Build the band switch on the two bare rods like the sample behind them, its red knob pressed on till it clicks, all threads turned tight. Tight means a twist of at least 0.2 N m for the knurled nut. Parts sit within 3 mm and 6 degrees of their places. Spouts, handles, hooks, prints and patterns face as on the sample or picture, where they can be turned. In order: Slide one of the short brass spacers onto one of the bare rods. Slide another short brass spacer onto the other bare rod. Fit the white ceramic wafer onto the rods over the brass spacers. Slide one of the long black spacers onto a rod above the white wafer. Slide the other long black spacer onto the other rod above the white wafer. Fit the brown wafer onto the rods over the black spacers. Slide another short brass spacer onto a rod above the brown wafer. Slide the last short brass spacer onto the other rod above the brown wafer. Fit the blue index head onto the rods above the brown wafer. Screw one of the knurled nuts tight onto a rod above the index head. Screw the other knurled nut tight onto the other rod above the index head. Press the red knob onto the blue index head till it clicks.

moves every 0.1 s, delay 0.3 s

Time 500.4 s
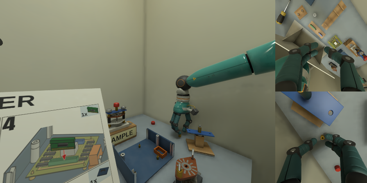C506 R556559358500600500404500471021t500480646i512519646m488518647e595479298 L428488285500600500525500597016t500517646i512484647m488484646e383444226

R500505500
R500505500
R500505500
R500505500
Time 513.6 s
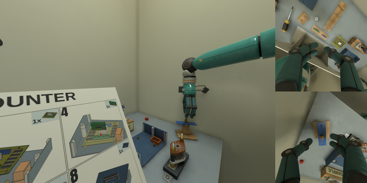C506 R564538361500600500477500403046t500468646i512531646m488531647e600470296 L428488285500600500525500597016t500517646i512484647m488484646e383444226

R499506499
R498512499
R498516499
R498516499501499500500
R499515499
R500513499500500500500
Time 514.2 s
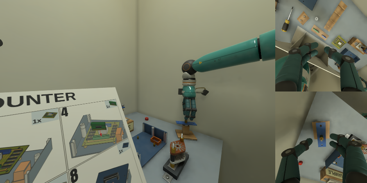C506 R564542361500600500477500403046t500468646i512531646m488531647e599472296 L428488285500600500525500597016t500517646i512484647m488484646e383444226

R500512500
R499510500
R499506500
R500502500
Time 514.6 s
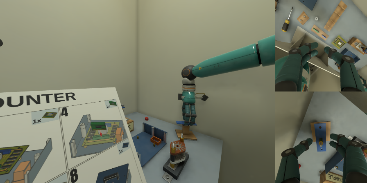C506 R563548360500600500478500402046t500468646i512531646m488531647e599475297 L428488285500600500525500597016t500517646i512484647m488484646e383444226

hold
hold
Rt500505500i500496500m500495500
Ri500495500
Rt500506500m500494500
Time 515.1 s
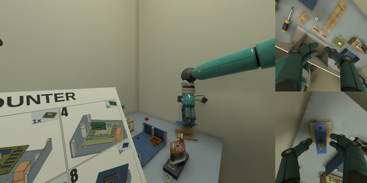C506 R563550360500600500478500402046t500468646i512531646m488531647e599476297 L428488285500600500525500597016t500517646i512484647m488484646e383444226

Rt500506500i500495500m500494500
Rt500506500i500495500m500494500
Rt500506500m500495500
Rt500506500i500495500m500494500
Rt500501499i500495500m500499499
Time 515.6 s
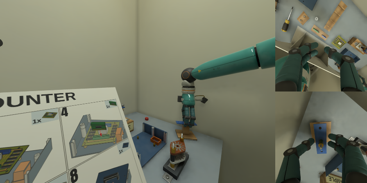C506 R563550360500600500478500402033t500475646i512526646m488524647e599476297 L428488285500600500525500597016t500517646i512484647m488484646e383444226

Rt500502499i500499500m500498499
Rt500508497i500496499m500494498
Rt500515495i500493497m500490497
Rt500518493i500489496m500487496
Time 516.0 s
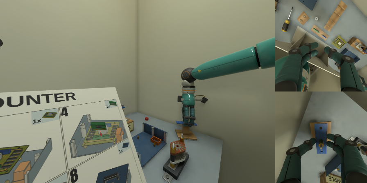C506 R563550360500600500478500402028t500477646i512522647m488522647e599476297 L428488285500600500525500597016t500517646i512484647m488484646e383444226

Rt500516494
hold
hold
R500492500m500487496
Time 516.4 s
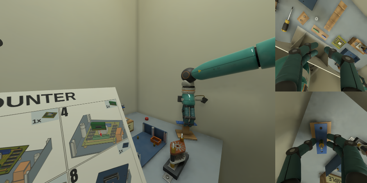C506 R563550360500600500478500402025t500480645i512522646m488521647e599476297 L428488285500600500525500597016t500517646i512484647m488484646e383444226

R500483500
R500475500
R500471499
R500469500
R499469499
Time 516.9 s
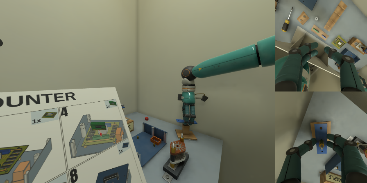C506 R563545360500600500478500403025t500480645i512522646m488521647e600473296 L428488285500600500525500597016t500517646i512484647m488484646e383444226

R497471495500497500500
R494473488500493500500
R488478477500487500500
R482483466500481500500
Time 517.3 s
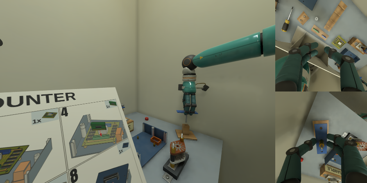C506 R563532360500600500478500402025t500480645i512522646m488521647e601467295 L427488285500600500525500597016t500517646i512484647m488484646e383444226

R478489458500477500500
R476492453499475500500e512489490
R475494452499473500500
R476495452500472500500
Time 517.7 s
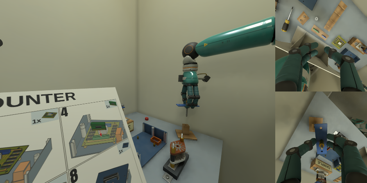C506 R557523348500600501501501400025t500480645i512522646m488521647e607462291 L428488285500600500525500597016t500517646i512484647m488484646e383444226

R475498452500471500500
R477503455499471500500
R482518465499475500500
R488531477499481500500
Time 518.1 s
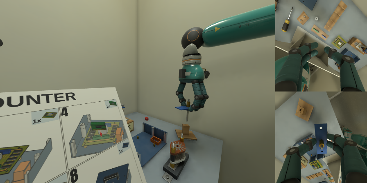C506 R546521327500600501541501409025t500480645i512522646m488521647e610459288 L428488285500600500525500597016t500517646i512484647m488484646e383444226

R494530489499489500500
R498520497
R500510500
hold
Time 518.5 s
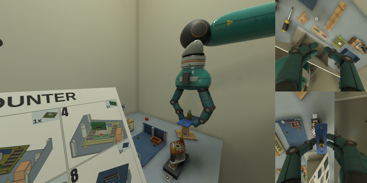C506 R539530314500600500569500428025t500480645i512522646m488521647e609463290 L428488285500600500525500597016t500517646i512484647m488484646e383444226

hold
hold
hold
hold
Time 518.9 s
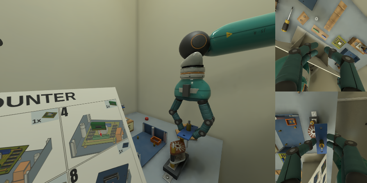C506 R539534314500600500570500429025t500480645i512522646m488521647e609465290 L428488285500600500525500597016t500517646i512484647m488484646e383444226

hold
R499500501
R498500503
R497501504
R497501504499500500500
R497501504499499500500
R497501504
